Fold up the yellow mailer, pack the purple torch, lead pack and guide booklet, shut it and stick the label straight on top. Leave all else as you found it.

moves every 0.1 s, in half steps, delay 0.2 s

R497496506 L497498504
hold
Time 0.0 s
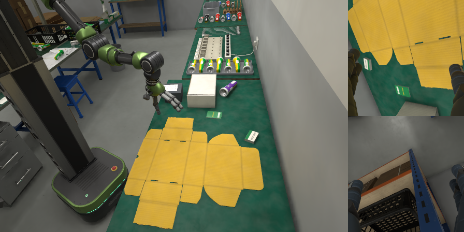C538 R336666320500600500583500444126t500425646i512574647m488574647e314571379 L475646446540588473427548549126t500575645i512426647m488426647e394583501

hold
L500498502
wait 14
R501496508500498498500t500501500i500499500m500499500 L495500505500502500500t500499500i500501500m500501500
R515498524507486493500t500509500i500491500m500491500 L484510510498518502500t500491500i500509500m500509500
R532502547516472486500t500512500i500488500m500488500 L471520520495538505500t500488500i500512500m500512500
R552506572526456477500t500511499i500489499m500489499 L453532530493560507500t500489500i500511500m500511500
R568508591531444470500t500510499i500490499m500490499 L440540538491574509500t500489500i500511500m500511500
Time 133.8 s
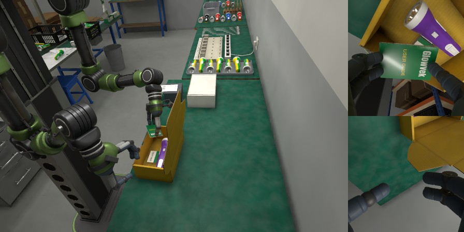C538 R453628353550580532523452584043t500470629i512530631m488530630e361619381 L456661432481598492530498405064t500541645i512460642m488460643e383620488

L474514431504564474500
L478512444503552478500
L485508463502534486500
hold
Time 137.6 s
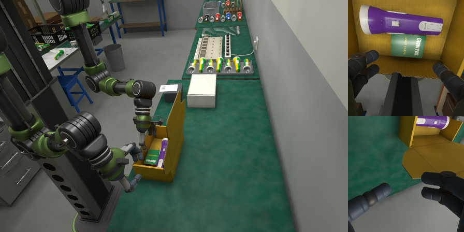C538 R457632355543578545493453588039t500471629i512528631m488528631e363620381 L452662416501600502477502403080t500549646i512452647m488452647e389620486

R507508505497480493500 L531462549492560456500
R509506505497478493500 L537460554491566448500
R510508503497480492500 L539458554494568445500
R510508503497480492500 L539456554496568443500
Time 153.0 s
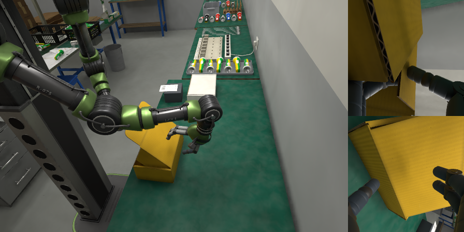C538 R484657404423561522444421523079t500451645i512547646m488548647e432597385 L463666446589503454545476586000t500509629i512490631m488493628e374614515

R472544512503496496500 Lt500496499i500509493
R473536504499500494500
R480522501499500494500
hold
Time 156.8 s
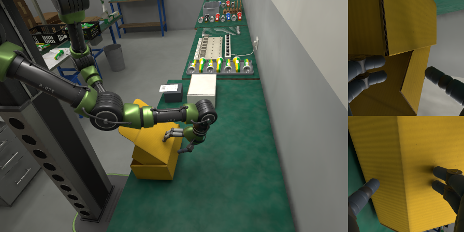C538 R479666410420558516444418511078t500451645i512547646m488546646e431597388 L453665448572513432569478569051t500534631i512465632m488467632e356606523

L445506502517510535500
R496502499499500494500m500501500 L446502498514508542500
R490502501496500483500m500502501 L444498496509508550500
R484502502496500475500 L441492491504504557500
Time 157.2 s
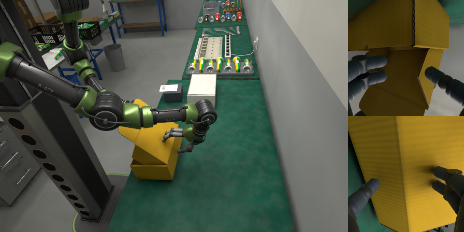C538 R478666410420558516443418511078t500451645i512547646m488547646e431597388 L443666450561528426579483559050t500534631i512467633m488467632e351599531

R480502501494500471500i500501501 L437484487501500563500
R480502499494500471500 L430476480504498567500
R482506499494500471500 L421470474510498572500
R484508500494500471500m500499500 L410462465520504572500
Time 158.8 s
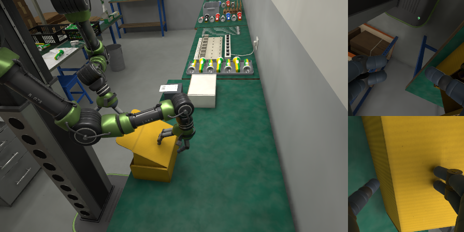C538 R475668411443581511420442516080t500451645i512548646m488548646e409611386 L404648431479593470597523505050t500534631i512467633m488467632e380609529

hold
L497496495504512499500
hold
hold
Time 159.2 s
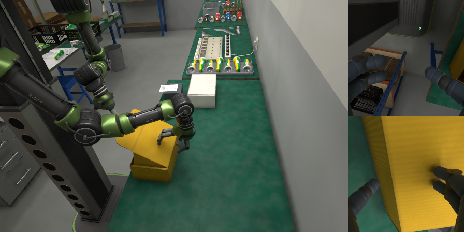C538 R475668411443581511420442516079t500451645i512548646m488548646e409611386 L403646429476596486596521479050t500534631i512467633m488467632e382613521

hold
R488504500 L490500503500500498500
R479504503501500496500i500498500 L483502504
R473504504m500497501 L493502503
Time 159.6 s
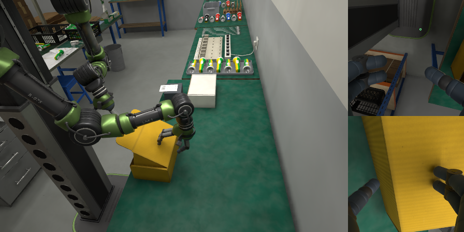C538 R475668411443581511420442516079t500451645i512548646m488548646e409611386 L403646429476596487595521477050t500534631i512467633m488467632e382613520

R473502504 L512504498
Ri500501500m500501501 L531506494
R486500502498500500500i500502500m500503501 L540508490
R492502501m500505500 L538516487
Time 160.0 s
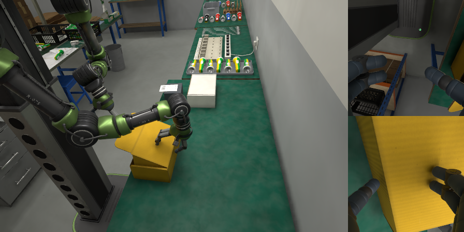C538 R472668411444582511420443515076t500451645i512546646m488542647e406613386 L403646429477596487595520477050t500534631i512467633m488467632e383613521

Rm500506500 L532522488
R496502499500500500500m500506500 L524526489
Rm500505500 L515526492
R496502499501500496500 L501536496
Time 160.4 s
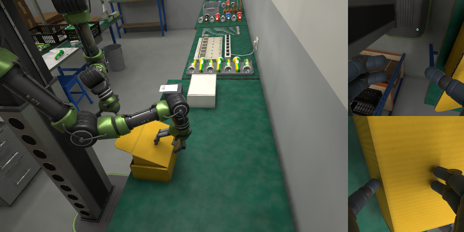C538 R471669411443582511420442516078t500451645i512547646m488546647e405613386 L410649427476596487595520477050t500534631i512467633m488467632e379614517

R494502501499500492500 L488548500500500498500
R494502501497500490500 L484566502499498492500
R494502501497500490500m500499500 L484576502496498483500
R498500500499500496500 L492576499494494469500t500502500
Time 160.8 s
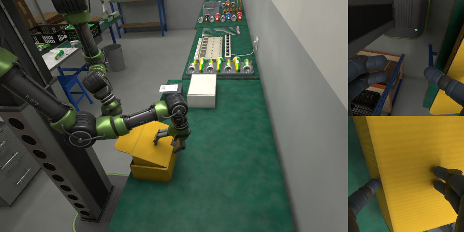C538 R471669411445583511419444516080t500451645i512547646m488549647e404614386 L410655427477597487595520477049t500533631i512467633m488467632e379614517

R500498500502500502500m500498500 L503570496490492456500t500503500
R504496499502500512500 L515560492488490446500t500504501
R504496499503500519500m500499500 L528548490486490443500t500505501
R504496499505500521500t500503500 L537536485487492448500t500506501
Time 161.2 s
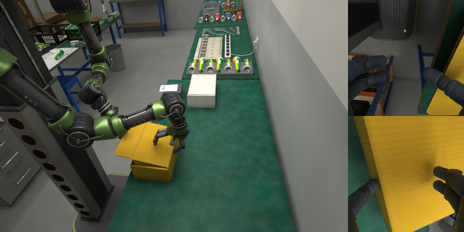C538 R471669411447584511417446516081t500450645i512547646m488548647e402614385 L409667427495599484598502481047t500531630i512467633m488467632e384612524

R502496498505500521500 L545530484489494454500t500508502
R500496498505500523500t500506501 L553526481490494458500t500510503
R498498498504500525500t500509501 L561524483492492458500t500513504
R496500497506500527500t500514502 L568522480492492460500t500516505
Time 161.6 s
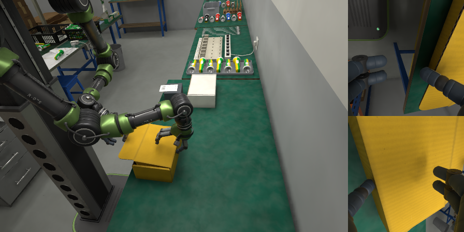C538 R473668411439579512423438515087t500443644i512547646m488548647e408612386 L415673425524595478595473486042t500526628i512467633m488467632e393612524

R492502499506500529500t500518502 L574520478493494463500t500518505
R498500498504500527500t500515501 L576514479494494469500t500514503
R498498498505500521500 L573510482494496473500
R494498499502500502500t500510500 L552510489
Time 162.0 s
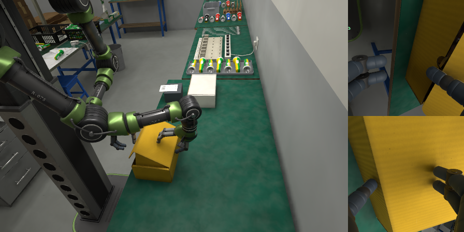C538 R474667411430570514432428514081t500449645i512547646m488548647e415608387 L427677422545586476587452491054t500538632i512467633m488467632e393613520

R486500502496500483500 L527514498497498490500t500502500
R481504503492500469500 L506516503t500499500
R479506503491500462500t500504500 L493512505t500497499
R479510503491500462500t500501500 L485504504t500497499
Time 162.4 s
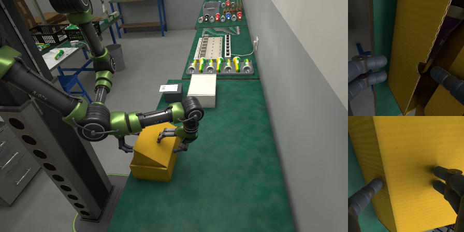C538 R473667411430570514432428514073t500457646i512547646m488547646e417607387 L435679420553581475582444494058t500542632i512467633m488467632e390615517

R481510503492498460500t500499500 L479494503t500498499
R481512503492498460500t500497500 L469486504t500498500
R479514503492500458500t500496501 L463480507t500499500
R479516503492500458500t500495500m500501501 L456474508
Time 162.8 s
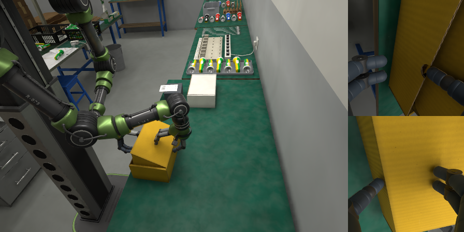C538 R471669411446583511418445516073t500458646i512547646m488547646e405613386 L433679421554580475582443494052t500536631i512467633m488467632e391615517

R482516501492500458500t500496500 L454470508
R486514502492500460500 L458466508t500499500
R488512500493500465500 L467466507
R490510501494500475500 L479474505
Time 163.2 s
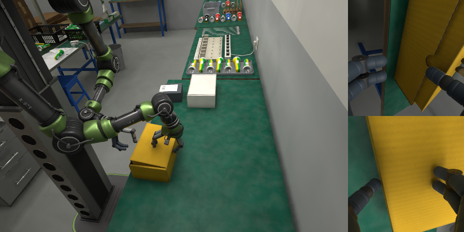C538 R469671412466594507408465519078t500453646i512548646m488547647e392617384 L427675422554580475582443494051t500535631i512467633m488467632e395614518

Rm500501500
hold
R498500500
R500492498
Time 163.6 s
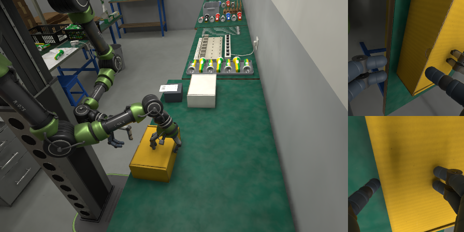C538 R469672412478597504405477519078t500452646i512548646m488547647e384619382 L423671423554580475582443494050t500534631i512467633m488467632e398614519

R502480498m500501501
R507460497
R510446497m500499500
R508454497
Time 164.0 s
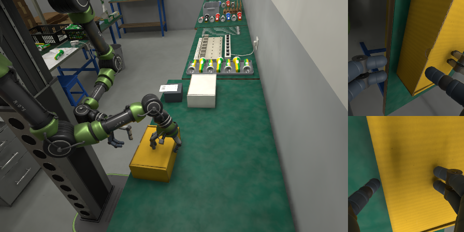C538 R469671412478598504404478520079t500452646i512548646m488549647e384619382 L423671423554581475582443494050t500534631i512467633m488467632e398614519

hold
hold
hold
hold
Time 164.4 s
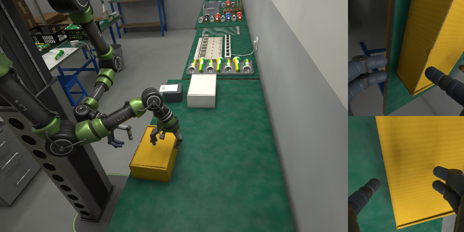C538 R470665411479598504404478520078t500452646i512548646m488547647e386619382 L423671423554581475582443494050t500534631i512467633m488467632e398614519

hold
hold
hold
R498500502
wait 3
R500484498t500504499i500495499m500496499 L512496518507486507500t500496498i500504498m500504499
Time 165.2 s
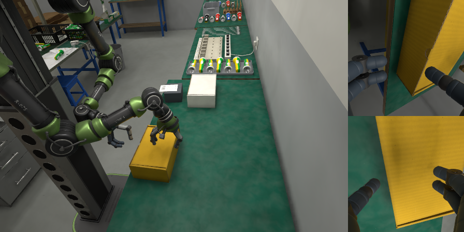C538 R470664412479598504404478519078t500452646i512548646m488547647e386619382 L423671423554581475582443494050t500534631i512467633m488467632e398614519

R502474498502502500500t500511489i500488489m500488489 L529494539514470516500t500494498i500504499
R503474496510522499500t500512487i500487487m500488487 L543490565520452527500t500497499i500502499
R499486496520544501500t500512486i500488487m500489486 L551488582523440534500t500493497i500505498m500505498
R497496493530570502500t500510492i500491493m500491492 L553486595523434538500t500501500i500501499m500501500
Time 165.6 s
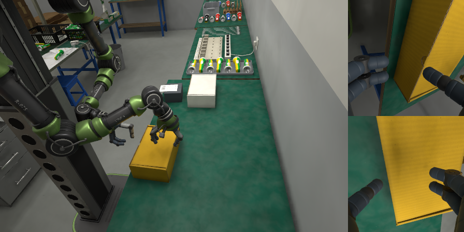C538 R471662412479598505405478520061t500460640i512538641m488538641e386619382 L426671427551584483585448500043t500530629i512470631m488470631e396614519

R497502490536586503500t500505498i500497499m500497499 L550486600520432541500t500501501
R498504488538598503500t500500499i500500499m500499499 L546486600514434540500t500503501
R500504488540602506500t500504498i500497499m500497499 L542490599511436538500
R500502488541606508500t500511494i500491496m500492496 L539492597503438535500
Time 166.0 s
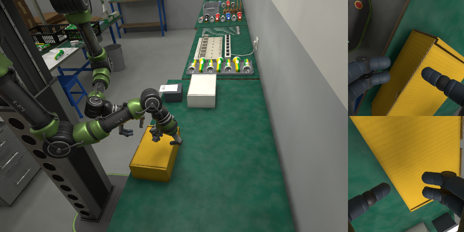C538 R471661411484595528419471550042t500470631i512529632m488529632e385619381 L435669443533594510590466526041t500530629i512472630m488472631e385614518

R500502488541606510500t500504499i500497499m500497499 L537496594499438532500
R500502488541606512500t500498501 L535498594494440529500
R498504488540606516500i500503501m500502501 L531500591488440525500
R498504488540606518500i500502501 L529502591485440520500
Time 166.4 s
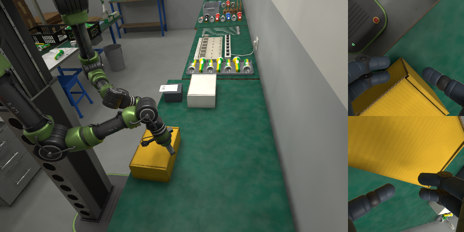C538 R471662410504585553460453579031t500476627i512524629m488525629e379620378 L441669459508598518581483556042t500530629i512471630m488471631e374615511

R496504487540606520500m500501501 L527504591482440516500
R496502487537606522500 L526506589480440511500
R496502485537606524500 L524506588477438509500
R494502485536604528500 L522506588475438504500
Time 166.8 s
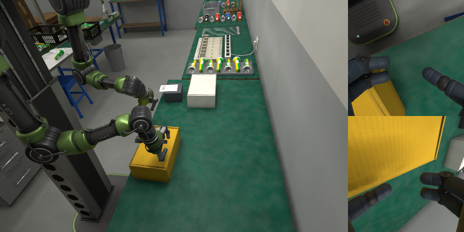C538 R472662408531573560513434574037t500472629i512526631m488526630e373620377 L445669473491599508559499581042t500530629i512471630m488471631e367616501

R494502483536604530500 L520506588471438502500
R492502483536604533500 L516508587470438496500
R490502482535604535500 L516506587469436493500
R490502482533604537500 L513506589469434489500
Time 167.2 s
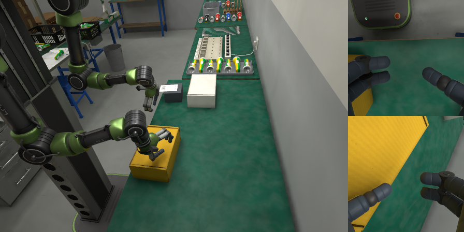C538 R472663406553568550558428538037t500472629i512526631m488527631e367620376 L449670487488599489528514595042t500530629i512471630m488471631e366617490

R489504480532602541500 L513504591468432485500
R489502480530602543500 L511504591466432481500
R487502478530602545500 L509504590465432477500
R485500480528600546500 L507504590466430473500
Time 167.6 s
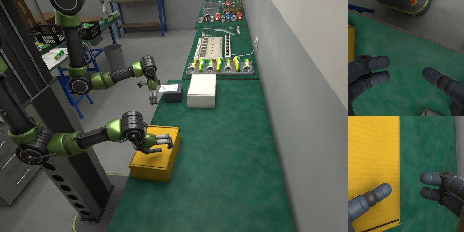C538 R471663402561574529579440484037t500472629i512526631m488526631e365620376 L452671501502595468493532595042t500530629i512471630m488471631e368617481

R483500479525600550500 L505504590464428470500
R483498479523600552500 L501502587464428467500
R481496479523600554500 L500500585463428464500
R481494479521600554500 L498498585465430461500
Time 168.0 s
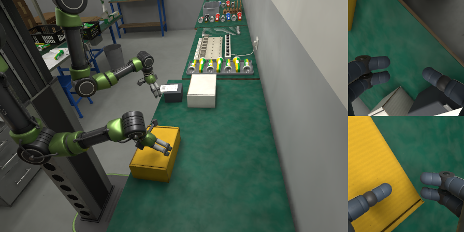C538 R469664398550586508567467434037t500472629i512526631m488526631e367620376 L454672515531584456465553577042t500530629i512471630m488471631e374618474

R479494479520598555500 L496496582466430459500
R479494481517594553500 L492494580466430457500
R478494483515590553500 L491492577466430457500
R480494485513580546500 L490492571468434457500
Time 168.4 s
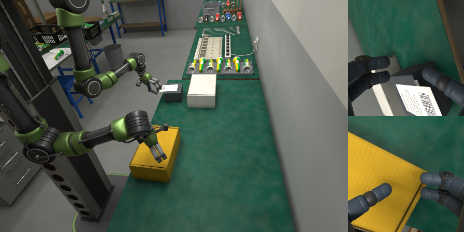C538 R466663395523597498527491404037t500472629i512526631m488526631e371620377 L455671529565564459455576547042t500530629i512471630m488471631e380618471

R484492488510566540500 L491492565468438457500
R489494492508544525500 L490492555471446461500
L487492547477454466500
L489494533485470478500
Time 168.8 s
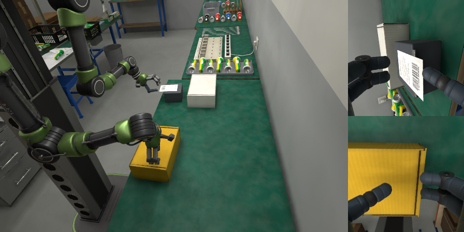C538 R462662392497600500485500401037t500472629i512526631m488526631e376620377 L454670541589539478464592516042t500530629i512471630m488471631e384619469

R496498499500502502500
hold
R498500500
hold
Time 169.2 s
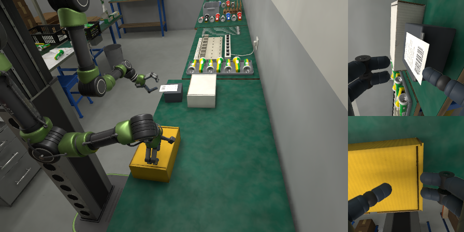C538 R462662392493600502479500402037t500472629i512526631m488526631e376620376 L453669546596526490474596502042t500530629i512471630m488471631e386619469

hold
L502518498t500495500i500505500m500505500
L508536499502498500500
L518546499t500495500m500505500
L525542498t500495500i500505500m500505500
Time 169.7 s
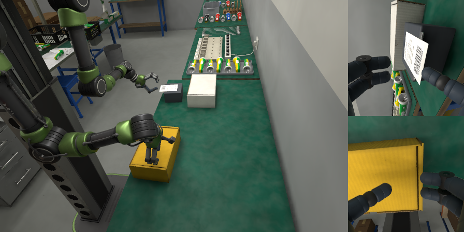C538 R462662392493600502479500402037t500472629i512526631m488526631e377620376 L454670546596526491474596502038t500528629i512473630m488474631e386619469

L525530498500500500500t500495500i500505500m500505500
L519516497t500495500m500505500
Lt500495500i500505500m500505500
Lt500495500i500504500m500505500
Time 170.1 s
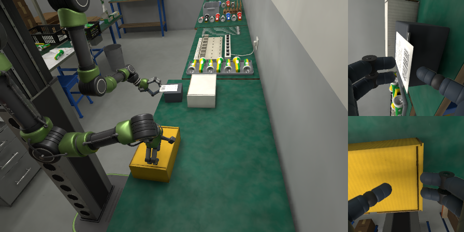C538 R462662392493600502479500402037t500472629i512526631m488526631e377620376 L458676546596526491474597503025t500522629i512479630m488479631e386619471

Lt500495500i500504500m500505500
Lt500495500i500505500m500505500
Lt500495500m500505500
Lt500495500i500504500m500505500
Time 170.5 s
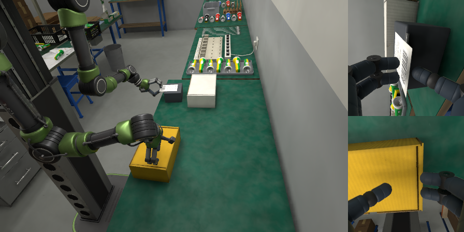C538 R462662392493600502479500402037t500472629i512526631m488526631e377620376 L459677546596526491474596503014t500516629i512484630m488485631e386619472

Lt500495500i500505500m500505500
Lt500495500m500505500
Lt500495500i500505500m500505500
Lt500496500i500505500m500504500
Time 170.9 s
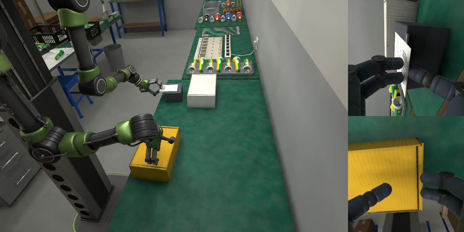C538 R462662392493600502479500402037t500472629i512526631m488526631e377620376 L459677546596526491474596503003t500510629i512489630m488491631e386619472

Li500505500m500501499
L500498500t500498498i500500499m500503498
L498490500t500496497i500502498m500504497
L496478501t500494496i500503498m500505497
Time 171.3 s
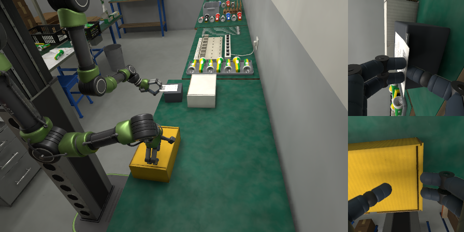C538 R462662392493600502479500402037t500472629i512526631m488526631e377620376 L458677546596526491474596503000t500508630i512492631m488492632e386619472

L488462500i500503498
L482446501i500504498
L475432502m500505498
L473424502500500498500t500497498m500504498
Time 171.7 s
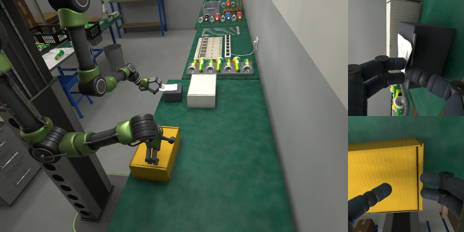C538 R462662392493600501479500402037t500472629i512526631m488526631e377620376 L458673546596526491474596503000t500506629i512492630m488493631e385619471

L473420502t500498499i500503499m500503499
L473420502499500496500
L477424503
L482434501t500497498i500503498
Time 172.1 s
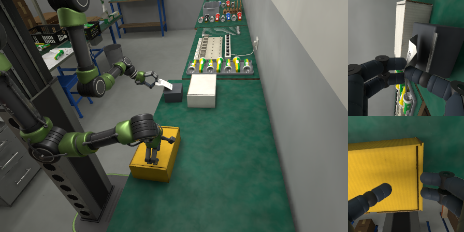C538 R462662392493600502479500402037t500472629i512526631m488526631e377620376 L454661546596526491474597503000t500506629i512492630m488494631e386618468

L488454500
hold
hold
hold
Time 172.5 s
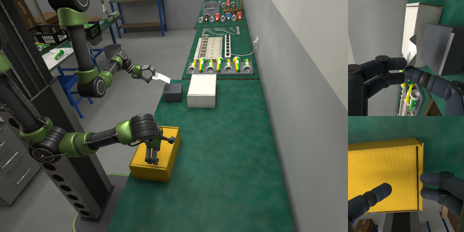C538 R462662392493600502479500402037t500472629i512526631m488526631e377620376 L451652547596525491475597502000t500506629i512493630m488494631e386618466

hold
R493498479 L516494476499508506500
R490498456 L533490450496518512500
R487498434 L554486421493526519500
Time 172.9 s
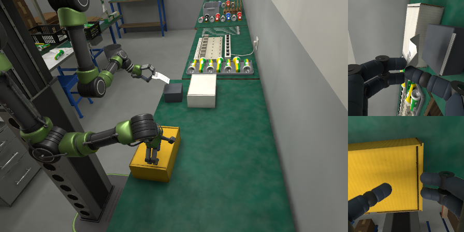C538 R462662392493600502479500402037t500472629i512526631m488526631e377620376 L451651546596525491475597502000t500506629i512493630m488494631e386618466

R485500423 L565482400494530525500
R485500425 L569482387495530532500
R485498435 L570484381497528534500
R490498456 L564486382501522535500
